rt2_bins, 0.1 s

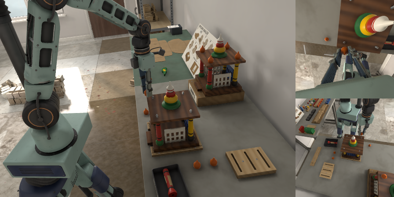R 340 286 234, 0 0 -100, 56 -83 0, 27. Base. Camera 471 -565 765, -13 82 -55, 99 9 -10

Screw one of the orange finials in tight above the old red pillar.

0 130 129 128 128 128 128 223 128 128 128
